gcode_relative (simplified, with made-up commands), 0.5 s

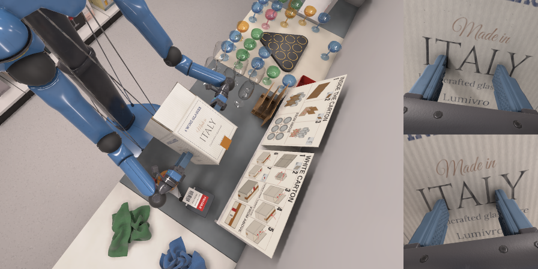R 573 -183 236, 12 99 -2, 35 -2 94, 66. L 589 34 237, -3 -100 -1, -34 2 -94, 66. Base. Camera 658 -353 1105, -7 32 -94, 90 42 7

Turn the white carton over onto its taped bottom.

T1 G91 G1 X-13.0 Y-18.2 Z-22.6 A-0.6 B19.8 C-3.0 S66.0
T2 G91 G1 X-11.1 Y-17.6 Z-22.2 A3.9 B19.5 C2.8 S65.9
